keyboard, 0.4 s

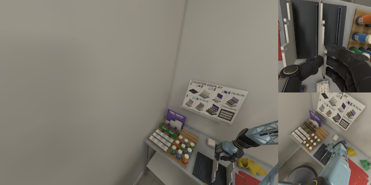R 641 790 420, -21 97 11, -75 -23 62, 0, tips 0 -13 175, 30 9 177, 0 9 177, -30 9 177. Base. Camera 952, 0 46 89, 100 0 0

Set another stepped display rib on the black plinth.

> f2
